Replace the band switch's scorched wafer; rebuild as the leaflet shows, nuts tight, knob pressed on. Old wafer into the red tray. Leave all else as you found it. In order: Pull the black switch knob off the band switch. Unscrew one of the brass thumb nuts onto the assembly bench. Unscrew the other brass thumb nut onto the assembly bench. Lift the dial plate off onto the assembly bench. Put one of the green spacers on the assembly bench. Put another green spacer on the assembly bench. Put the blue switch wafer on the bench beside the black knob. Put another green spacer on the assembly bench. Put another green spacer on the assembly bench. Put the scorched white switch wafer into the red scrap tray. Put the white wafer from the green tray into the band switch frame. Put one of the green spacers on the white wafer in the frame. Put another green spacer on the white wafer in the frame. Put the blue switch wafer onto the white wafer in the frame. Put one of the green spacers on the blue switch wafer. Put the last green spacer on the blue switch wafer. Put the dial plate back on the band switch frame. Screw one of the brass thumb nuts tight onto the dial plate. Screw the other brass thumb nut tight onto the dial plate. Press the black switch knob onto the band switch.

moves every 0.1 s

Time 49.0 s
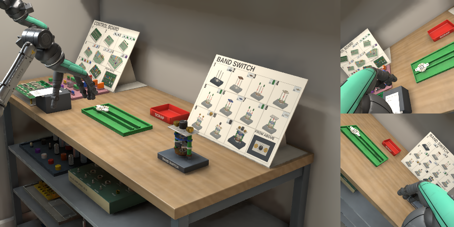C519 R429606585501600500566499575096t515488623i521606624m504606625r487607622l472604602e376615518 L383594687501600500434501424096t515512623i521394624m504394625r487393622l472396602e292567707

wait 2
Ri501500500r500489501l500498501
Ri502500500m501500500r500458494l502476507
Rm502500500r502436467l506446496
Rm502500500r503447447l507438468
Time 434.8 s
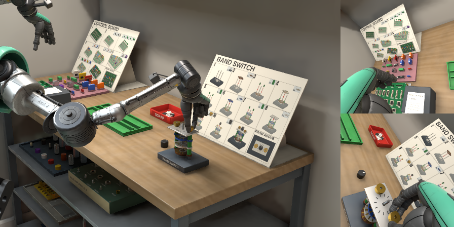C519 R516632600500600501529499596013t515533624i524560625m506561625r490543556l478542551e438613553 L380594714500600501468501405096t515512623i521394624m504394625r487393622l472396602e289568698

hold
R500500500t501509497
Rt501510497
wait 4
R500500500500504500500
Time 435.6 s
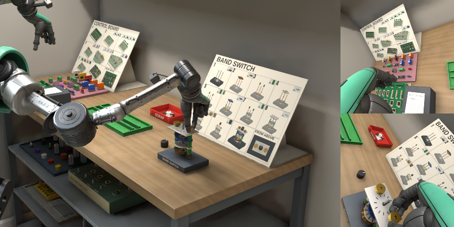C519 R516632600500600501530500595013t515532624i524560625m506561625r490543556l478542551e438613553 L380594714500600501468501405096t515512623i521394624m504394625r487393622l472396602e289568698

R499500500499524500500
R499500501499547500500
R499500501499558500500
R499500501500560500500t502511497i498495498
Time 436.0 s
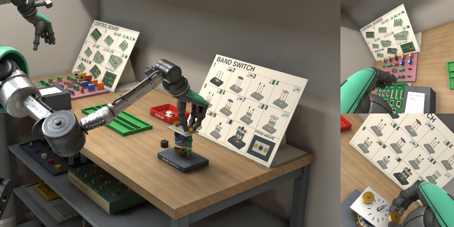C519 R516632600500600499582501558013t514533624i524560625m506562625r490543556l478542551e431617547 L380594714500600501468501405096t515512623i521394624m504394625r487393622l472396602e289568698

R500501502500561500500t503512497i498494498m500493498e498500498
R500501502500561500500t503513496m500493497
R501500501500561500500t503514496i499493498m500492497
R501500501499557500500
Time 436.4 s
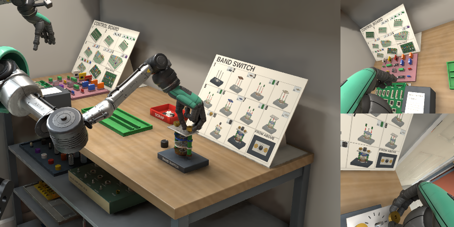C519 R516632600500600501597500475013t514533624i524560625m507562625r490543556l478542551e433616549 L380594714500600501468501405096t515512623i521394624m504394625r487393622l472396602e289567698

R501500501499537500500t503513496m499493497
R500500501499515500500i498494498
R500500500t504512497i498495498m500495498
Rt503511497
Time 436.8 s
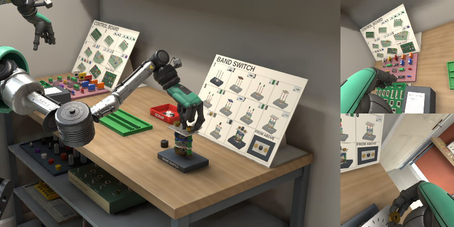C519 R516632600501600500589499454013t515532624i523560625m506561625r490543556l478542551e438613553 L380594714500600501468501405096t515512623i521394624m504394625r487393622l472396602e289568698

Rt502507498i499497499m500496499
Rt502508498
R500500501
R500501501t502509497
Ri499496499
Rt502510497i499495498m500495498
Rt502513496i499493498m500493497
Rt503517495i499491497m500491496
R500501501500499500500t502509498i499496499m500496499
R500501500500497500500t500499500i500501500m500500501
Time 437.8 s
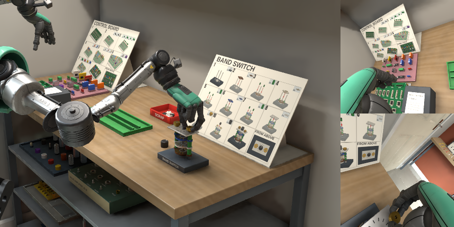C519 R516632601500600500589500454013t515533624i524560625m506561625r490543556l478542551e438613553 L380594714500600501468501405096t515512623i521394624m504394625r487393622l472396602e289568698

R500501500500484500500i500502500m500501500
R500501500500463501500t500498500i500502500m500502500
R499501499501447501500t500498500i500503500m500503500e480514483
R499500499501441500500t500497500i500503500m500503500
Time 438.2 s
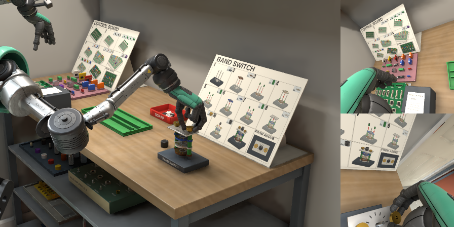C519 R516633601499600500600501498018t515530624i523562625m506564626r490543556l478542551e433617549 L380594714500600501468501405096t515512623i521394624m504394625r487393622l472396602e289568698

R499499498501440499500t500497500i500503500m500503500
R500499498501440499500i500503500r500499501l500499501
R501499498501441500500t501501500i501500500m501499500r500497510l501497509
R501499499501441500500t501506499i500497499m501496499r500498509l501497508
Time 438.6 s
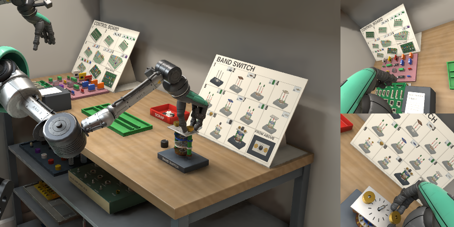C519 R516633600499600499567501574023t515528624i524566625m506567626r490541558l478540553e433619550 L380594714500600501468501405096t515512623i521394624m504394625r487393622l472396602e289567698

R501499499501454500500t500502500i500498500m501497500r500499508l501499507
Rt500503500i500496500m500495500
R499500500500509499500t500503499i500499500m500498499r500500501l500501500
R499500500499537500500t501510497i499496499m499496498r500500497l500500498e482511483
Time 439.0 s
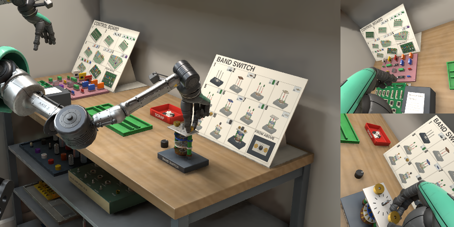C519 R516633600500600500538500592017t515530624i524562625m507562625r490540566l479539560e437616553 L380594714500600501468501405096t515512623i521394624m504394625r487393622l472396602e289567698

R499500500499554500500t502517495i499494498m499494497
R499499501500559500500t503515495l501500497
R499499502500559499500t503515495i499492497m500493497r500500497
R500500502500559499500i498491497m500492497l501501497e503491499
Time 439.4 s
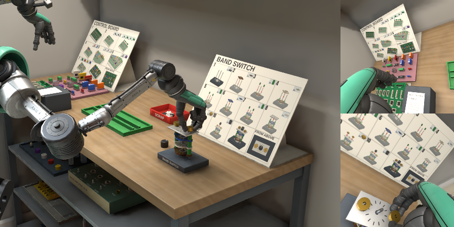C519 R516633600499600500593501537013t514534623i524562625m506561624r490540563l479539557e430619547 L380594714500600501468501405096t515512623i521394624m504394625r487393622l472396602e289568698

R501499502500560499500t503514496r500500497
R501499502500560500500r500500497l500500498
R501499501500546500500t501508498i499496499m500497499r500500499
Rt500501500i501500500m500501500r500500501l500500501
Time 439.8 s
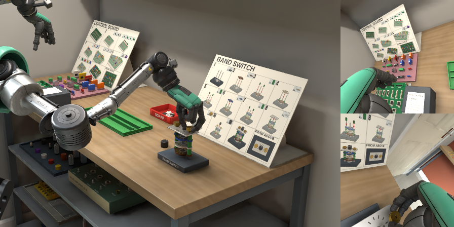C519 R516633600500600501592500460014t514533624i523561625m506561624r490540560l479540554e436614552 L380594714500600501468501405096t515512623i521394624m504394625r487393622l472396602e289567698

R500500501499491500500t501500500i501501500e497499496
R500500500499463501500t501499500i500502500m500502500
R499500500500447501500t501498500i500503500m500502500r500500501
R499500500501441500500t500498499e483513487
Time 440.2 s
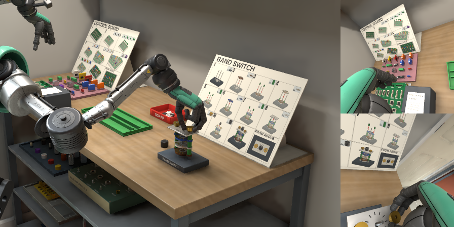C519 R516633600499600500600501499018t514531624i524563625m506564625r490540561l479540555e432617548 L380594714500600501468501405096t515512623i521394624m504394625r487393622l472396602e289567698

R500500499500441500500m500501499
R500499498500441500500
R500498498501441500500t501502501i500497500m501497500r500500504l500499504
R500500498501440500500t501501501m501497501
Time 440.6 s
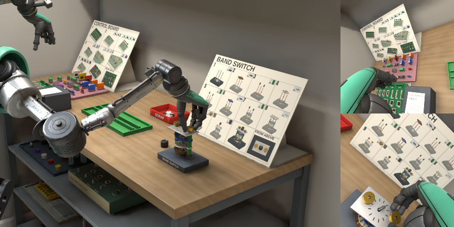C519 R516633600499600499567501574020t514530623i524564625m506564624r490540562l479540556e432618549 L380594714500600501468501405096t515512623i521394624m504394625r487393622l472396602e289568698

R501499499501454500500t501502501
Rt500499500i499501500m500501500
R499500500500509500500t501506499i499498500m499498499
R498500500499537500500t501513496i499495498m499495497r500500497l501500497e481510482
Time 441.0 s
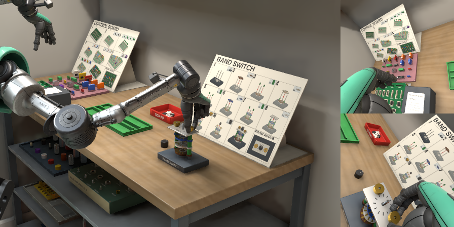C519 R516633600499600500538500592018t515530624i523563625m506563625r490540566l479539559e437616553 L380594714500600501468501405096t515512623i521394624m504394625r487393622l472396602e289568698

R499500500499553500500t502518495i499492498m499493497
R499499501500559499500m500493497
R500499502500560499500i499492497m500492497r500500497l501500497
R500499502500560499500i499491497
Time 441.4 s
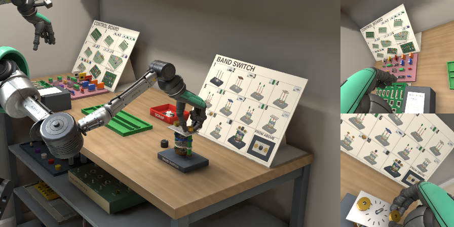C519 R516633600499600500588501547014t514533624i524562625m506562624r490540563l479539557e430618547 L380594714500600501468501405096t515512623i521394624m504394625r487393622l472396602e289568698

R501499502499560499500t503515495r500500497e513487508
R501499502499560499500i498492498r500500497l500500498
R501499502499546499500t502508498i499496499m500496499r500500499l500500499
R501499501t500501500i500501500m500501500r500500501l500500501
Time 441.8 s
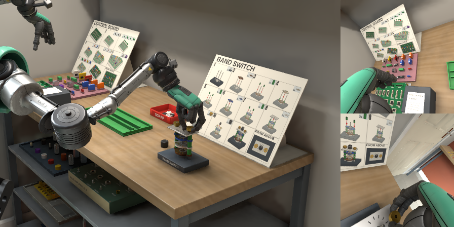C519 R516633600500600500592500460014t513533624i524562625m506561624r491540559l479539553e436613552 L380594714500600501468501405096t515512623i521394624m504394625r487393622l472396602e289567698

R501499501500492500500t500499500e497499496
R500500500500464501500t501499500i500502500m500502500
R499500499500447500500t501499500i500503500m500502500
R499499499500441500500t500498500m500502500e482513486
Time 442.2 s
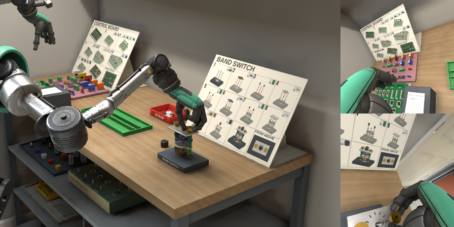C519 R516633600499600500600501498018t514531624i524564625m506564625r491540561l479539555e432616548 L380594714500600501468501405096t515512623i521394624m504394625r487393622l472396602e289567698

R499499499501440500500i500501500m500502500
R500499499501440500500m500501500
R501499499501441499500t501504501i500497501m500496501r499500505l500500505
R501500499501441499500m500496501
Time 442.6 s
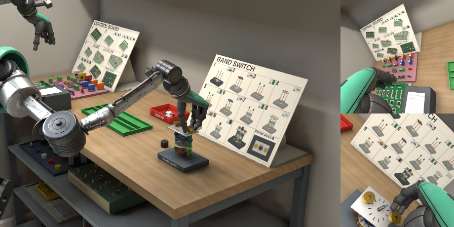C519 R516633600499600499574501567021t513529624i524565625m506565625r491540561l479539555e432618549 L380594714500600501468501405096t515512623i521394624m504394625r487393622l472396602e289568698

R501499499501454500500t501504500i500496500m500496500
Rt501505498i499499499m500500499l500500501
R499500500500509500500t501511496i499497498m500498498r500501498l500500498e495501494
R498500500499537499500t501512496m500497498r500500497l501500497
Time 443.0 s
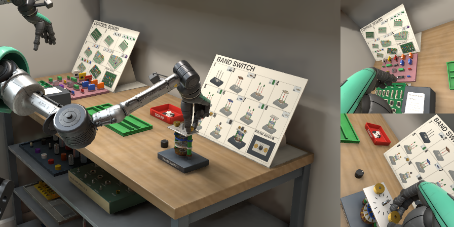C519 R516633600499600500538500592016t515531624i524562625m506562625r490540565l479539559e436615552 L380594714500600501468501405096t515512623i521394624m504394625r487393622l472396602e289567698

R499499501499553499500t502516495i499494499m500495498
R499499502500559499500t503516495i499493498m500494497r500500497l501501497
R500499502500560500500t503516495i499491498m500492497r500500497
R500499502500559500500t503517495l500500498
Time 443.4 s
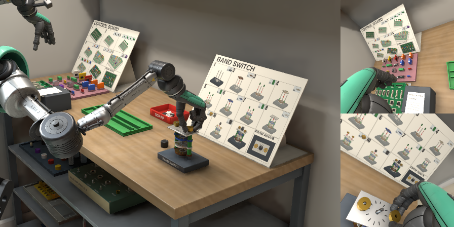C519 R516633600500600500589501546014t514534624i524562625m506562624r490540562l479540556e430618546 L380594714500600501468501405096t515512623i521394624m504394625r487393622l472396602e289567698

R501499502500559499500r500501497l500500498e515494513
R501499502499560499500l500500498
R501499502499546500500t502509498i499496499m500496499r500500499l500500499
R501499501499522500500t501500500i500501500m500501500r500499502l500500501
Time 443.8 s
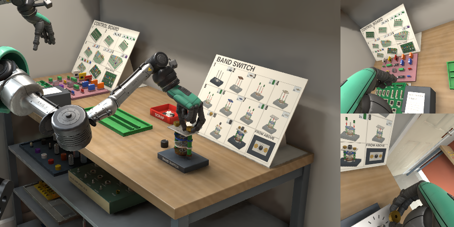C519 R516633600500600501592500460014t512533624i524561625m507562625r490541559l479540553e436615552 L380594714500600501468501405096t515512623i521394624m504394625r487393622l472396602e289568698

R501499501499491500500t501499500
R500499500499463501500t501499500i500503500m500502500
R499499499500447501500t501499500i500503500m500502500e480513483
R499500499501442500500t501498499i500504500m500503499
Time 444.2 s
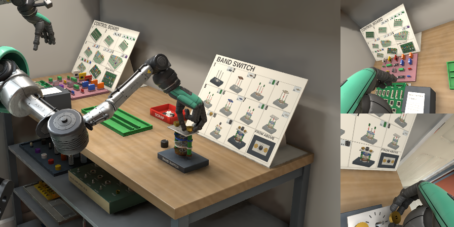C519 R516633601499600500600501499019t513531625i524564625m507564625r490540561l478540555e433618549 L380594714500600501468501405096t515512623i521394624m504394625r487393622l472396602e289567698

R499500499501441500500t500497499m500503499
R500500498501440500500m500501500
R501500498501440500500t502504500i500496500m500497501r500500505l501499505
R501500499501440500500t502504501m500497501
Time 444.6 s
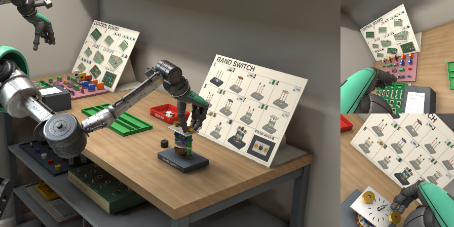C519 R516633600499600500567501574022t513529624i524566625m507566625r490540562l479539556e433619550 L380594714500600501468501405096t515512623i521394624m504394625r487393622l472396602e289567698

R500499499501454499500m500496500
R500499500t501500500i499500500m499500500
R500500500499509500500t500506498i499498499m500498499r500501499l500501499e495501494
R499500500499537500500t501513495i499495498m500495498r500500497l500500497
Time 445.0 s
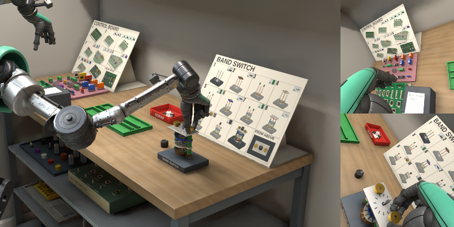C519 R516633600500600500533500594018t515530625i524563625m506563625r490540566l479539560e437616553 L380594714500600501468501405096t515512623i521394624m504394625r487393622l472396602e289567698

R499500501500554500500t501518494i499493498m500493497l501500497
R499499501500559499500i499493498r500500497l501500497
R500499502500559500500i499492498m499492497r500500497l501501497
R501499502500559500500t503515495e504491500
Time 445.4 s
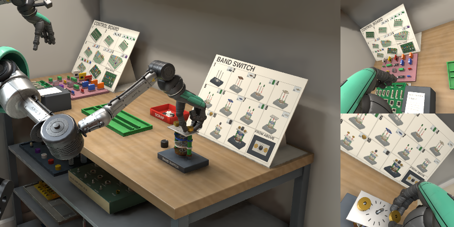C519 R516633600499600500593501537014t514533623i523561625m506563624r490540562l479539556e430620547 L380594714500600501468501405096t515512623i521394624m504394625r487393622l472396602e289568698

R501499502500560500500r500500497l500500498
R501499501499560500500t504516495r500500497l500500498
R501499501499547499500
R501499501499525499500
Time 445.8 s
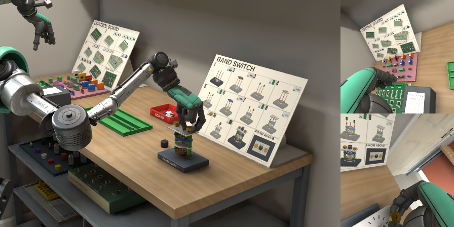C519 R516633600500600500592500460013t514533624i524560625m506562624r491540559l479540553e437614552 L380594714500600501468501405096t515512623i521394624m504394625r487393622l472396602e289568698

Rr500501498l500501499
R500499500500501501500
hold
R500499500500499501500t502508498i499497499m500496499
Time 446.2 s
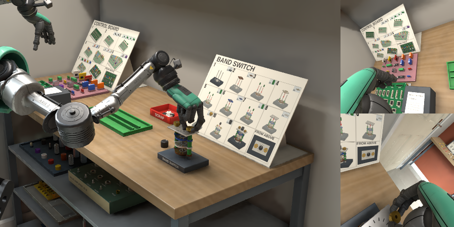C519 R516633600501600500589499454013t514533624i524560625m506562624r491541557l479541552e438614554 L380594714500600501468501405096t515512623i521394624m504394625r487393622l472396602e289568698

R500499500500497501500t499500500i500499500m500499500r500499501l500499501e499496497
R500500500500484500500t500499500i500501500m500501500
R499500500500462500500t500499500i500502500m500502500
R498500500500447501500t501499500i500502500m500503500
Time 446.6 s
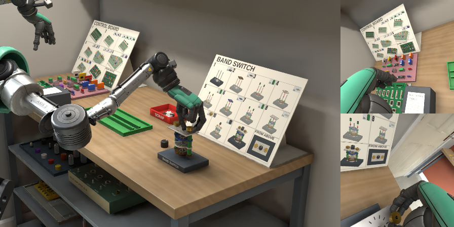C519 R516633601500600500595500469017t514530624i524561625m506563625r491540558l478540553e434615550 L380594714500600501468501405096t515512623i521394624m504394625r487393622l472396602e289568698

R499499499501441500500t500498500i500503500m500503500e483512487
R499499498501440500500
R500500498501440500500t500497500i500502500r500500501l500500501
R500500499501441500500t501504500i500497500m501496500r499501508l501499507
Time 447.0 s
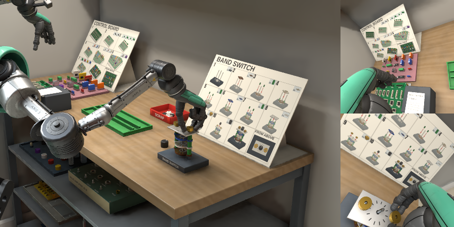C519 R516633600499600499581501559022t514528624i524565625m506566625r491540558l478540553e431619548 L380594714500600501468501405096t515512623i521394624m504394625r487393622l472396602e289567698

R501500499501441500500
R501499499501454499500
Ri500501500m500500499
R499499500500509500500t500509497i499498499m499497498r500500498l500501498
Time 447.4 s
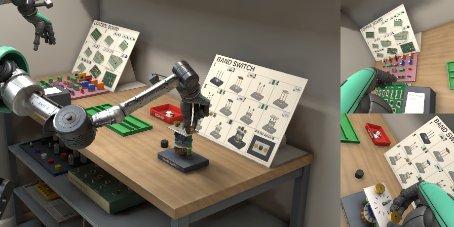C519 R516633600500600500532500595017t516531625i524562625m507563625r490540566l479539560e437615554 L380594714500600501468501405096t515512623i521394624m504394625r487393622l472396602e289568698

R499500500499537500500t500516494i499494498m499494497r500500497l500500497e484509484
R499500501499553500500t501517494i499493498l501500497
R499499501500558500500i499493498m500492498r500500497l501500497
R500499502500559500500m500492497r500500497
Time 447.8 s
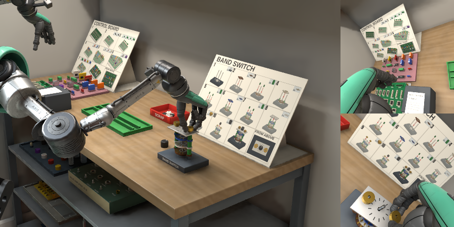C519 R516633600499600499583501556013t515534623i523561625m506563624r490540563l479539557e430619547 L380594714500600501468501405096t515512623i521394624m504394625r487393622l472396602e289568698

R500500502500560499500m500491497l500500498
R501500501500560499500r500501497l500500498e513487508
R501500501500560500500l500500498
R501499501499546500500t501508498i500497499m500496499r500500499l500500499
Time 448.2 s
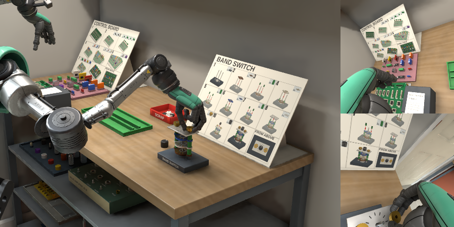C519 R516633601500600501597500474013t515533624i523560624m506563625r490541559l479539554e434615550 L380594714500600501468501405096t515512623i521394624m504394625r487393622l472396602e289567698

Rt500501500i500501500m500501500r500499501l500500501
R500500500499492501500t500499500
R499500499500464501500t501499500i500502500m500502500e484508484
R499500499500447501500t501498500i500502500m500502500r500500501
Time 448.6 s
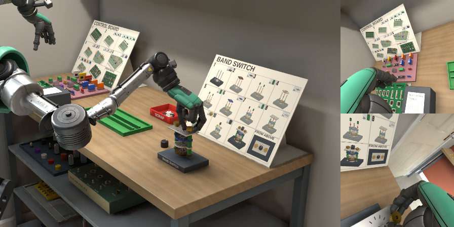C519 R516633601500600500597500477017t515531624i523562624m506564625r490540560l478539555e434615550 L380594714500600501468501405096t515512623i521394624m504394625r487393622l472396602e289568698

R499499498500441500500i500503500m500502500
R499500498501440500500
R500500499501440500500t500498500r500500501l501500501
R501499499501440500500t500503501i500498501m500496501r500500505l500500505
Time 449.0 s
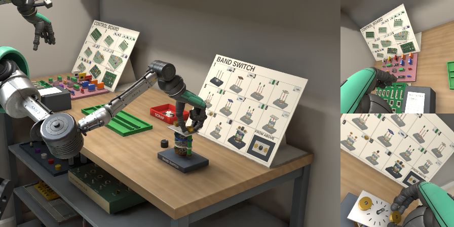C519 R516633600500600499587501549020t515530624i523564624m506566625r490540561l478539555e431619547 L380594714500600501468501405096t515512623i521394624m504394625r487393622l472396602e289568698

R501499499501440500500r500500505
R500499499501454500500t500504500m500496500e519485516
Rt500504499
R499499500500509500500t500511496i500497498m500496497r500501498l501500498
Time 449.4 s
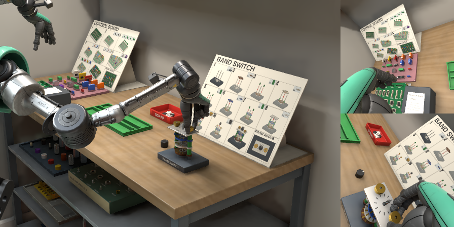C519 R516633600500600500533500594016t516531625i523562625m506563626r490540566l478539560e437614553 L380594714500600501468501405096t515512623i521394624m504394625r487393622l472396602e289567698

R499500500500537500500t500516495i499494498m500494497r500500497
R499499501500553500500t500517494i499494498m500493497
R500499501500558499500t501516494m500492496r500500497l501500497e484503484
R500499502500559499500t502517494i499493498m500490496r500500497
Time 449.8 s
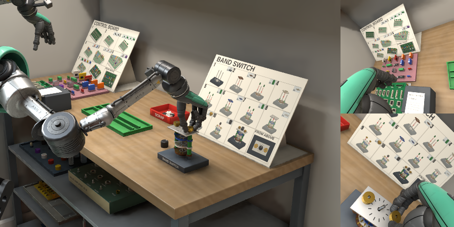C519 R516633600499600500577501564013t515534624i523561625m506563625r490540563l479539557e430618547 L380594714500600501468501405096t515512623i521394624m504394625r487393622l472396602e289568698

R500499502500560500500
R501499501500560500500r500500497l500500498
R501499501499560500500e523482518
R501499501499546500500t501509497i499497499m499495498r500500499
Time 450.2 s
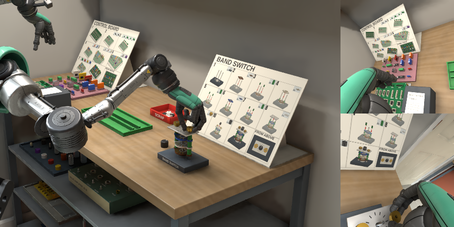C519 R516633601500600500597500474013t514534624i524560625m507563625r490540559l479539554e434614550 L380594714500600501468501405096t515512623i521394624m504394625r487393622l472396602e289568698

Rt500501500i500501500m500501500r500500501l500500501
R500499500500491500500t500499500
R499499499500464501500t501499500i500502500m500502500
R499500499500447501500t501499500i500503500m500502500r500500501e479513482
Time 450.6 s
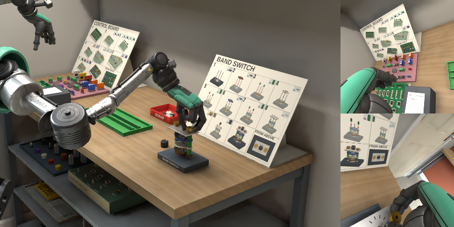C519 R516633601500600500598500478017t514532624i524562625m507565625r491540560l479539555e434614549 L380594714500600501468501405096t515512623i521394624m504394625r487393622l472396602e289568698

R499500499500441501500t500498500i500503500m500503500
R499500498501440500500t499497500i500503500
R500500498501440500500i500501500m500501500
R501499498501440500500t500503500i500497501m500495500r499500505l500500505
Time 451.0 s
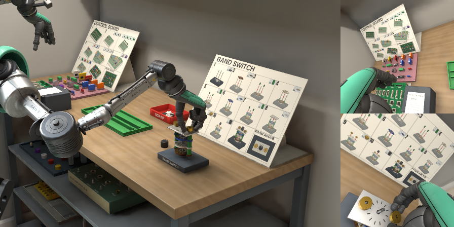C519 R516633600500600499581501558022t514529624i524565625m507568625r491540561l479539555e430618547 L380594714500600501468501405096t515512623i521394624m504394625r487393622l472396602e289567698

R501499499501440500500i500497501
R500499499502454500500i500496500m500495500
R500499500t501503499i500499499m500499499l500500501
R500500500500509500500t501510497i499496498m500497498r500501498l501500498e495501494
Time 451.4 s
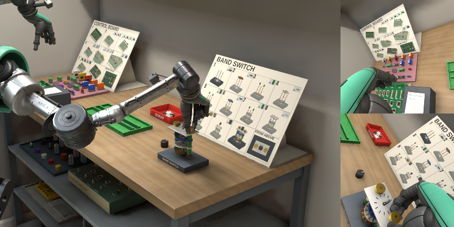C519 R516633600500600500532500595016t515531625i524562625m507563625r490540566l478539560e437615553 L380594714500600501468501405096t515512623i521394624m504394625r487393622l472396602e289567698

R499500501499537500500t501516495i499494498m499494497r500500497
R498499501499554500500t500510497i499497499m500497499l501500497
R499499501500559499500t501510497i499496499m500496499r500500497l501500497
R500500502500559499500t502511497i499495499m500495498r500500497
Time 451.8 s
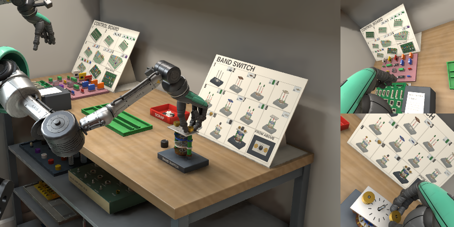C519 R516633600499600499583501556014t514533624i523562625m506564625r490540563l479539557e430618546 L380594714500600501468501405096t515512623i521394624m504394625r487393622l472396602e289568698

R501499502500559499500t503513496i499494498m499493497l501500498e505500505
R501499502500560500500t503515495i499493498r500501497l500500498
R501499501499560500500m500492497l500500498
R501499500499546500500t502508498i500497499m500496499r500500499l500500499
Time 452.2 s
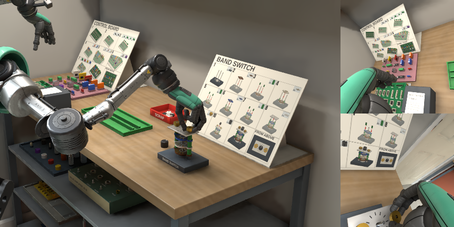C519 R516633601500600501597501474013t514534624i523561625m506563624r490541559l479539554e435616551 L380594714500600501468501405096t515512623i521394624m504394625r487393622l472396602e289568698

R501499500t500499500i500501500m501500500r500499502l500500501
R500499500499492500500t500499500m500501500
R499500500499464501500t500499500i500502500m500502500e485509486
R499500500500446501500t500499500i500503500m500503500
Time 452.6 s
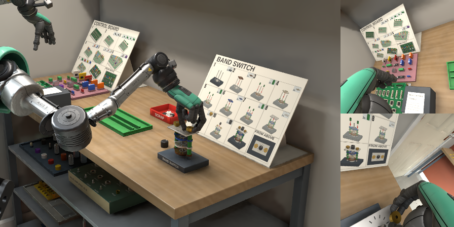C519 R516633601500600500595500468017t513531624i523562625m506564625r490540561l478539555e435616551 L380594714500600501468501405096t515512623i521394624m504394625r487393622l472396602e289568698

R499499499500441500500t500498500i500504500m500503500
R499499498501440500500t500497500i500503500e490509494
R500500498501440500500m500500499
R501500498501440500500t502503500i500497500m500496500r500501505l500500505
